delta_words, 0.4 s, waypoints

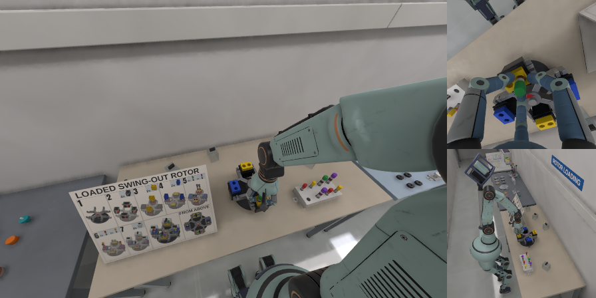R 140 549 259, 1 100 -2, -71 2 70, 24, tips 0 -21 146, 17 10 146, -18 10 146. Base. Camera 683, 0 73 69, 100 0 0

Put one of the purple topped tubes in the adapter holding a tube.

R right 2 up 17 open 2t500500500i501501500m499500500 B500501500
